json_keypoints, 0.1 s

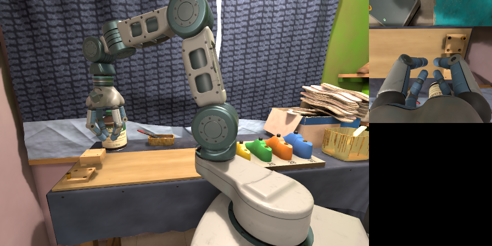R 553 12 141, -1 0 -100, 100 -7 -1, 26, tips 0 -22 158, 23 0 158, 0 23 157, -22 0 157. Base. Camera 55 339 324, 51 -82 -25, -85 -53 1
{"arm": {"points": [553.9, 11.4, 260.9, 530.3, 13.4, 141.0, 576.3, 10.1, 140.8], "thumb": [0.0, -22.3, 157.8], "index": [22.6, 0.0, 157.6], "middle": [0.0, 22.7, 157.2], "ring": [-22.3, 0.0, 157.3]}, "base": [0.0, 0.0, 0.000]}

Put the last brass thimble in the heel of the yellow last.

{"arm": {"points": [576.1, 57.8, 248.8, 553.1, 61.0, 128.9, 598.8, 58.0, 128.8], "thumb": [0.0, -22.4, 157.7], "index": [22.7, 0.0, 157.5], "middle": [0.0, 22.7, 157.0], "ring": [-22.4, 0.0, 157.2]}, "base": [0.2, 0.0, 0.000]}
